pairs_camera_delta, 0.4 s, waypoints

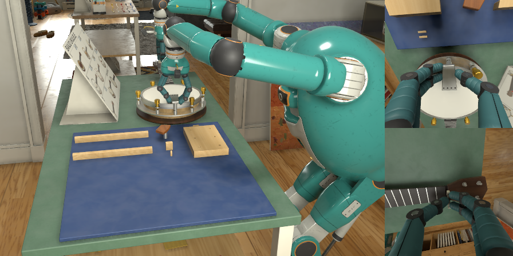R -128 -297 1804, -1 86 51, -16 -51 85, 0, tips 0 -9 144, 12 8 146, -12 8 146. L -57 -97 1398, -3 87 49, -100 2 -8, 20, tips 0 19 145, 12 -18 146, -12 -18 146. Base. Camera 568, 0 -91 -41

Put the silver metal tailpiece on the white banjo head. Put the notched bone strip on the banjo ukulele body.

R: position x=+0 y=+0 z=+0 grip=+1 thumb thumb_x=+0 thumb_y=+13 thumb_z=-7 index index_x=+0 index_y=-9 index_z=-4 middle middle_x=+0 middle_y=-10 middle_z=-4 | L: position x=+0 y=+4 z=+2 grip=-1 thumb thumb_x=+0 thumb_y=+1 thumb_z=+0 index index_x=+0 index_y=-1 index_z=+0 middle middle_x=+0 middle_y=-1 middle_z=+0
